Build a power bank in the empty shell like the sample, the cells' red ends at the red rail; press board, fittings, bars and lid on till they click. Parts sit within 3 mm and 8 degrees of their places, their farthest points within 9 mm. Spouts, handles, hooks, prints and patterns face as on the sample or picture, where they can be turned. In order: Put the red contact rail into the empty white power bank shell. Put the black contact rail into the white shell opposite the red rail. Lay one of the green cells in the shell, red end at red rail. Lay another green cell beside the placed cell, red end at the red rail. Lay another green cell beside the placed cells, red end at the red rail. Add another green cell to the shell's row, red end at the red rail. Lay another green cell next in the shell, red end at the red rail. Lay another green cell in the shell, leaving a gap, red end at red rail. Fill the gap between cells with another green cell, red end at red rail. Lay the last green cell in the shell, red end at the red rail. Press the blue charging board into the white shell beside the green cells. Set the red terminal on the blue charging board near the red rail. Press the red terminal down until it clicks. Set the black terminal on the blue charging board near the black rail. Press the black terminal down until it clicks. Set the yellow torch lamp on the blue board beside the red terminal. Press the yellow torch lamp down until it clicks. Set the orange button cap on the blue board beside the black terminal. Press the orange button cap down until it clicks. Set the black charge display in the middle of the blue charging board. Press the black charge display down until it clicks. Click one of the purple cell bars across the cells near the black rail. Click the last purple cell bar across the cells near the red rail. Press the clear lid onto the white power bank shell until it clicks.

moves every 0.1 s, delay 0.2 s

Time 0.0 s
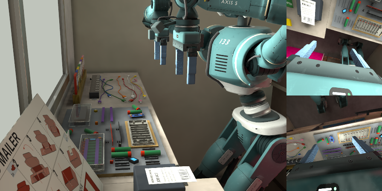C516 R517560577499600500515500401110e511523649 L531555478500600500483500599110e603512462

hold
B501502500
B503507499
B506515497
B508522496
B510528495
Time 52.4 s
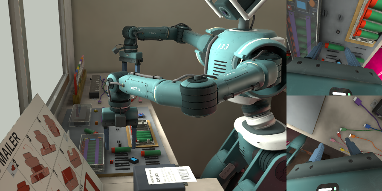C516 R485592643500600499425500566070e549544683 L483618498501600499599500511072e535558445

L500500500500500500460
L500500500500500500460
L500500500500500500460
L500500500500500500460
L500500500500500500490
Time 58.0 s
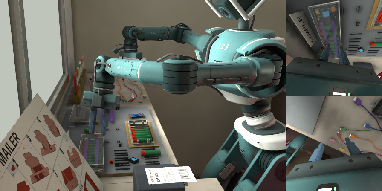C516 R485592643500600499425500566070e549544683 L463605494487594470596505474027e525548459

L465509461490510501500
L474515471492508501500
L483519482494505501500
L492518492
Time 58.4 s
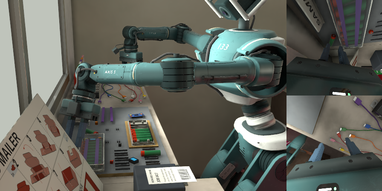C516 R485592643500600499425500566070e549544683 L447607476481589458591501459027e523548462

L497513498
L500507501
L500502501
hold
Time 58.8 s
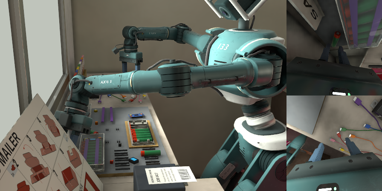C516 R485592643500600499425500566070e549544683 L443613470478586454589499455027e522552463

L500500500
L500501500
L500506500
L500511500
L500511500
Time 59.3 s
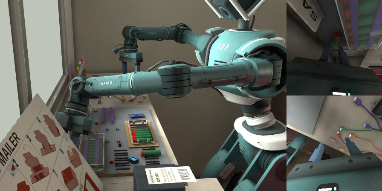C516 R485592643500600499425500566070e549544683 L443614470478586454589499455027e522553463

L500507500
L500503500
hold
hold
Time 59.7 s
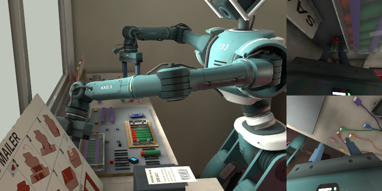C516 R485592643500600499425500566070e549544683 L443618470478586454589499455027e522555464

L500500500500500500473
hold
hold
hold
L500498500
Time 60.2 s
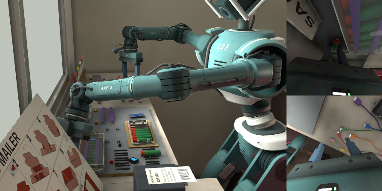C516 R485592643500600499425500566070e549544683 L443618470478586454589499455017e522555464

L500490500
L501480502501499500500
L507475510504493501500e500485499
L515477520507485501500
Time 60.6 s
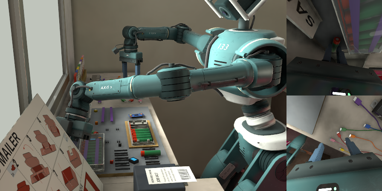C516 R485592643500600499425500566070e549544683 L443617470478586454589499455016e522554464

L524485532510475501500
L531496542513467501500
L535500546513463500500
L535501547512462499500e496504510
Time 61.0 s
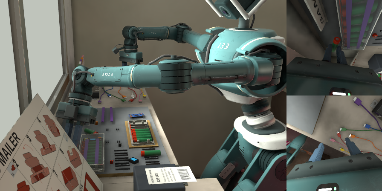C516 R485592643499600499425500566070e549543683 L449608478485590459597504475016e522549464

L535500547510461498500e495504511
L535501548508461497500e495506512
L535501547505461496500
L535500547504461494500
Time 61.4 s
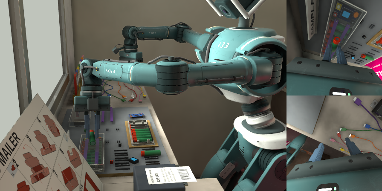C516 R485592643499600499425500566070e549543683 L463607498504596472595505530016e520551467

L535500547502460493500e495500515
L535501547500461492500e495499516
L535500547498461491500e495504517
L535501547497462489500e496511517
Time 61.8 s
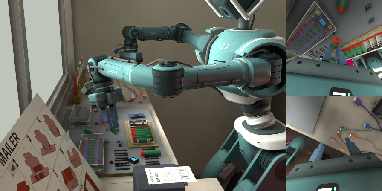C516 R485592643500600499425500566070e549544683 L476608516521596483570497572016e518554473

L533504544495464488500e497513517
L530507541494467489500e498513515
L522508530495475491500e498510512
L514508519497484494500
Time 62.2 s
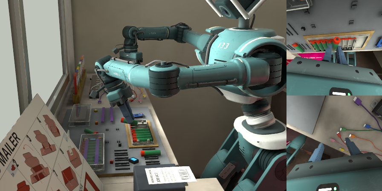C516 R485592643500600499425500566070e549543683 L492609538542591498515496599016e516557481

L506505509498492497500
hold
L500500500500500500500
hold
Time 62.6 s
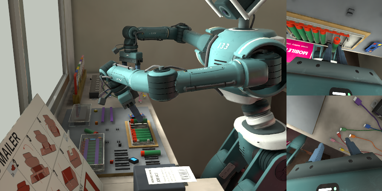C516 R485592643500600499425500566070e549544683 L498612548550587505488501599016e516560484

hold
L500503500
L500507500
L500509500
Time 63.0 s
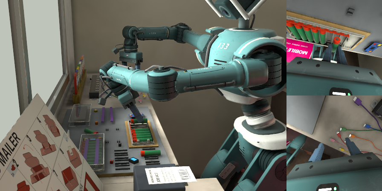C516 R485592643500600499425500566070e549544683 L499612548550586505488501599016e516560484

L500509500
L500508500
L500506500
L500504500
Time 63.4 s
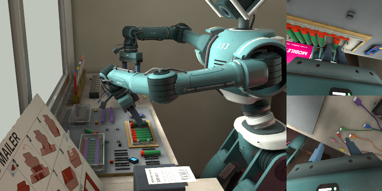C516 R485592643500600499425500566070e549544683 L499615548550586505488501599016e516562484

L500503500
hold
hold
L500500500500500500510
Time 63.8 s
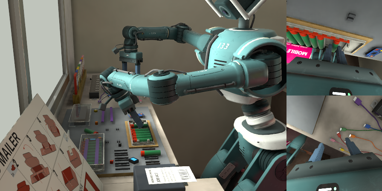C516 R485592643500600499425500566070e549544683 L499617548550587505488501599016e516563485

L500500500500500500507
hold
hold
L500499499
L500495499
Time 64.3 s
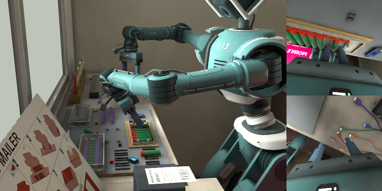C516 R485592643500600499425500566070e549544683 L499617548550587505488501599023e516563485

L500491500
L500492500
hold
hold
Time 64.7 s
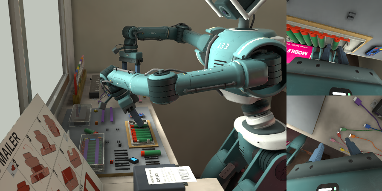C516 R485592643500600499425500566070e549544683 L499615548550587505488501599023e516562484

hold
L500497500500500500540
L499493500500500501540
L491491498498496503540
L481492495495492506537
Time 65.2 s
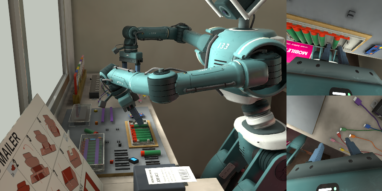C516 R485592643500600499425500566070e549544683 L499614547550587505488501599026e516562484

L468495492493487509500
L459498490491483513500
L455500489491480514500e498484506
L454500489492479515500
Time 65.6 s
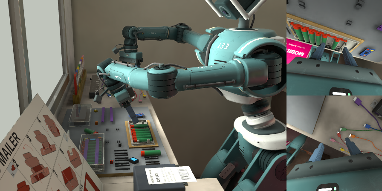C516 R485592643500600499425500566070e549544683 L491611545542591504477506597062e516558485

L454500489493479515500
L455500488494480515500
L456503488495480514500
L460507490496482513500
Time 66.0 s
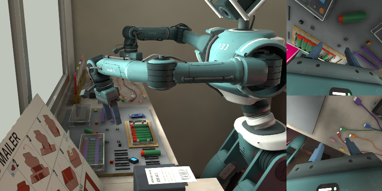C516 R485592643500600499425500566070e549544683 L474611541524597502451510587072e515553488

L470509493498486510500
L482509496499491507500
L491506498
hold
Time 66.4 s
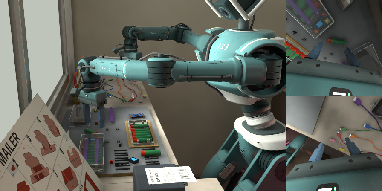C516 R485592643500600499425500566070e549544683 L456613536504600499427503568072e514553492

hold
hold
L501505500
L501509500
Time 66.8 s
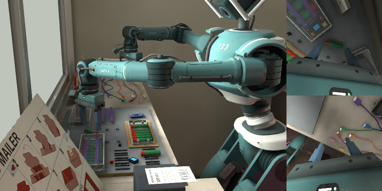C516 R485592643500600499425500566070e549544683 L453614535501600499424501565072e514554492

L501509500500499500500
L500506500
L500503500
hold
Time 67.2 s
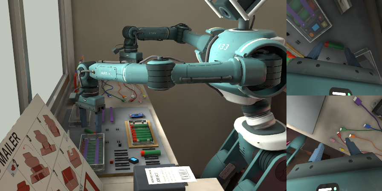C516 R485592643500600499425500566070e549544683 L454617535500600499424501565072e514555492

hold
L500500500500500500460
L500500500500500500460
L500500500500500500460
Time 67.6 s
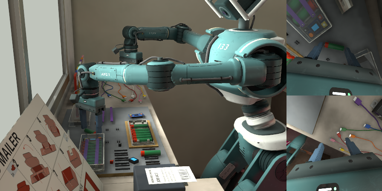C516 R485592643500600499425500566070e549544683 L454618535500600499424501565072e514556492

L500500500500500500460
L500498500500500500490
L500490500500500500490e501491498
L501480500500502500490
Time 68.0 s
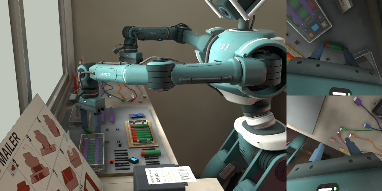C516 R485592643500600499425500566070e549544683 L454618535500600499424501565061e514556492

L506475501500510500500
L514477502500520500500
L522486502500532500500
L528494503500542500500e503495477
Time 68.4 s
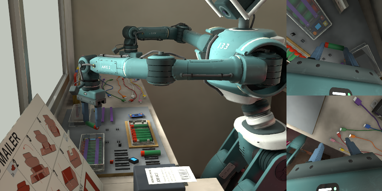C516 R485592643499600499425500566070e549544683 L455610536500600499431501572061e515551491

L531499504500546499500e503497480
L531500504500547499500e504498481
L531501504500547499500e504500483
L531500505500547499500e503500487
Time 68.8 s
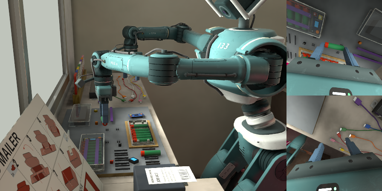C516 R485592643500600499425500566070e549543683 L467607537500600499484501599061e516548482

L531500505500546499500e503498489
L531500504500547500500
L531500504500547500500
L530500504500546500500
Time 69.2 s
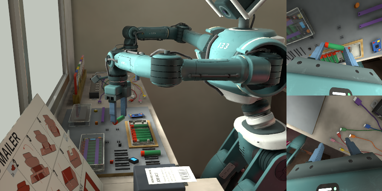C516 R485592643500600499425501566070e549543683 L480607539500600499550501586061e518548475

L529504504499544500500
L527507503499541499500e501500497
L520508503500531499500
L513507502500520500500
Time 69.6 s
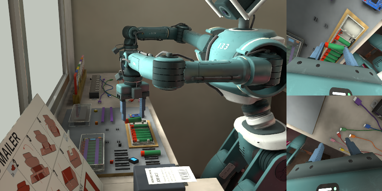C516 R485592643500600499425500566070e549544683 L493608541500600499593501537061e519549471

L506505501500510500500
hold
hold
L500500500
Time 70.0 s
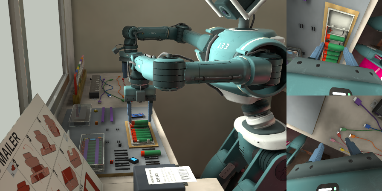C516 R485592643500600499425500566070e549544683 L497611542500600499599500511061e519550471

hold
L500503500
L500507499
L500509499
L500508500
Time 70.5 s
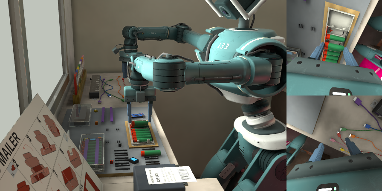C516 R485592643500600499425500566070e549544683 L497611542500600499599500512061e519550471

L500507500
L500507500
L500505500
hold
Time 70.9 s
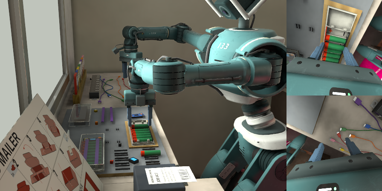C516 R485592643500600499425500566070e549544683 L497615542500600499599500512061e519552471

L500501500
L500500500
L500500500
hold
L500500500500500500511
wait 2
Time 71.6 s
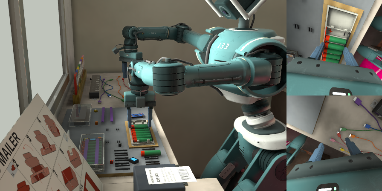C516 R485592643500600499425500566070e549544683 L497616542500600499599500512061e519553471

hold
L500499500
L500495500
L500490498
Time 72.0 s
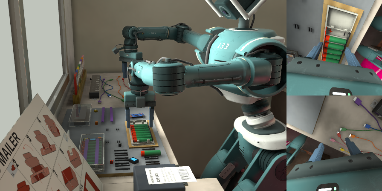C516 R485592643500600499425500566070e549544683 L497616542500600499599500512072e519553471

L502487490
L504488479
L506492465
L508497455
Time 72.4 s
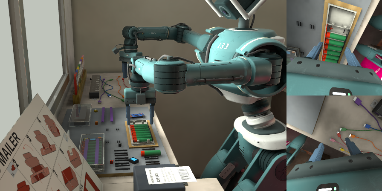C516 R485592643500600499425500566070e549544683 L498612539500600499599500512072e520551469

L509500450e526498456
L509501450e529497458
L509500450e531498462
L509501451e534500463
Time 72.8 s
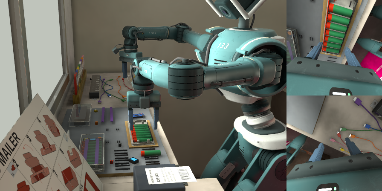C516 R485592643500600499425500566070e549543683 L501610520500600499599500512072e528550453

L509503452
L508507456
L506509468
L503508480
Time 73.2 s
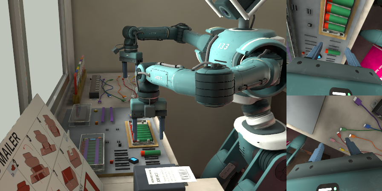C516 R485592643500600499425501566070e549544683 L505611502500600499599500512072e543550437

L501505491
hold
L500500500
hold
